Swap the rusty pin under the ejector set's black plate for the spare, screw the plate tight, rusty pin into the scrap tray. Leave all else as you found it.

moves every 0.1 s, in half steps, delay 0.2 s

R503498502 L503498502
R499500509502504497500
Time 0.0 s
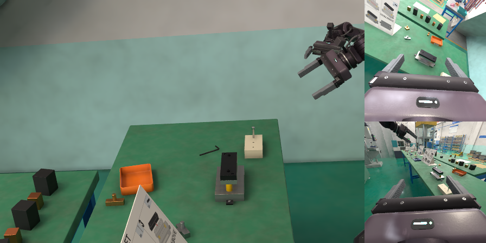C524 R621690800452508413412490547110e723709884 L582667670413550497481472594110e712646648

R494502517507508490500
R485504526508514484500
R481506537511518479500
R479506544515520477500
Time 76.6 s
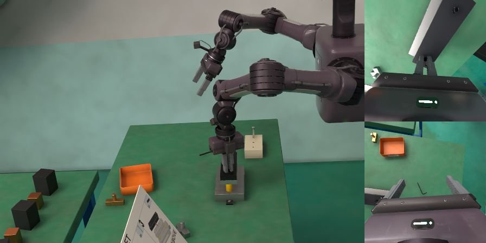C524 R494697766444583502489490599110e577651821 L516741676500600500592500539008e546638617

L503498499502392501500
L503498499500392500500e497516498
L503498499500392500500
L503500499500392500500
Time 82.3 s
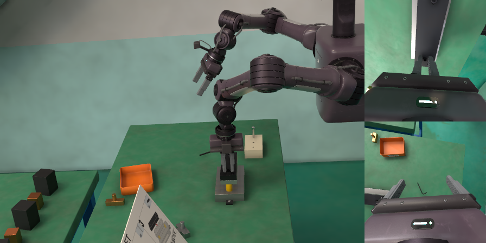C524 R494697766444583502489490599110e577651821 L516741676500600500600500494009e547635619

L503500499500492500500
L503500499500452500500
L503500499500412500500
L503500499500396500500
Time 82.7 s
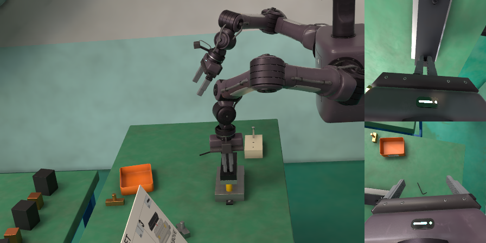C524 R494697766444583502489490599110e577651821 L516741676500600500600500497009e547635619

L503500499502392501500
L503500499502392501500
L503500499500392500500e496518500
L503500499500392500500
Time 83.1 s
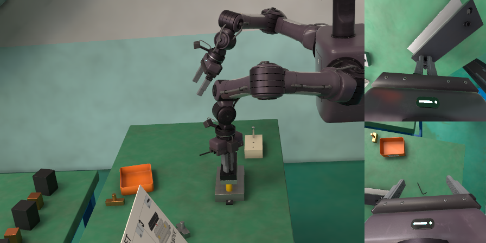C524 R494697766444583502489490599110e577651821 L516741676500600500575500566009e546641616

L503500499500392500500
L503500499500392500500
L503500499500392500500e497502505
L503500499500392500500e497494508
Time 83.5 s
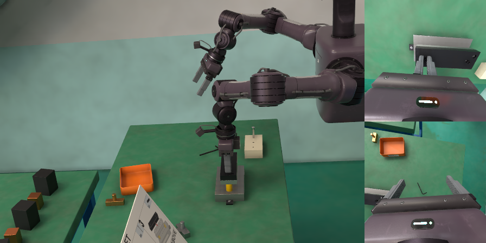C524 R494697766444583502489490599110e577651821 L516741676500600500491500600009e546646613

L503500499500392500500
L503500499500392500500e498500503
L503500499500392500500e497494508
L503500499500392500500e498502503
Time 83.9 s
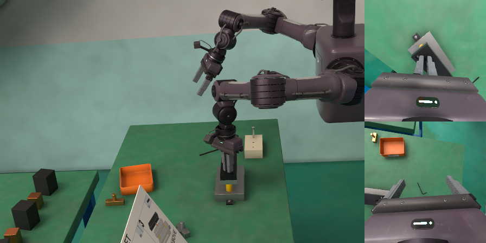C524 R494697766444583502489490599110e577651821 L516741676500600500427500568009e546646613

L503500499500392500500e498498503
L503500499500392500500
L503500499500392500500e497508501
L503500499500392500500e499496502
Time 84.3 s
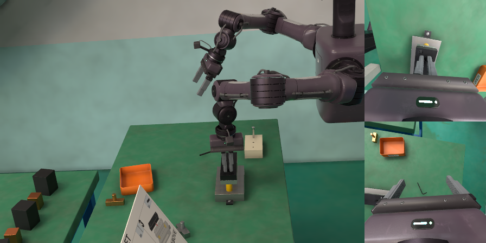C524 R494697766444583502489490599110e577651821 L516741676500600500400500491009e546645614

L503500499500392500500e498500503
L503500499500392500500
L503500499502400501510
L503500499502438501506e498510499
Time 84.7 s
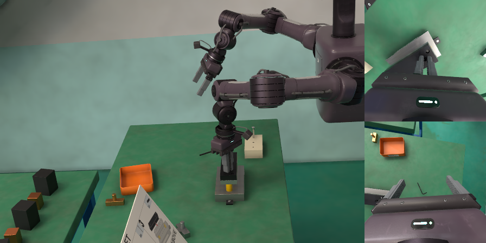C524 R494697766444583502489490599110e577651821 L516741676500600499440499420009e546646614

L503500499500480500500
hold
hold
hold
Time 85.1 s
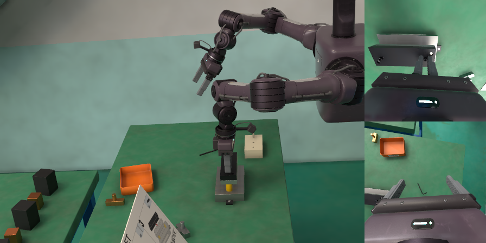C524 R494697766444583502489490599110e577651821 L516741676500600499484499401018e546648613

hold
hold
hold
hold
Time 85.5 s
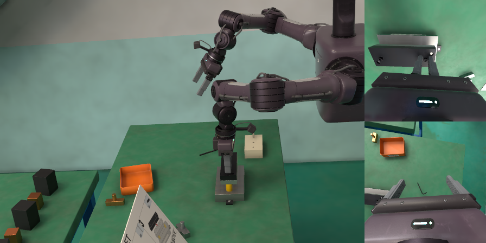C524 R494697766444583502489490599110e577651821 L516741676500600499484499401015e546648613

hold
L503498499500546500500
L503498499500592500500
L503498499500606500500e500480507
L503498499500608500500
L503498499500608500500
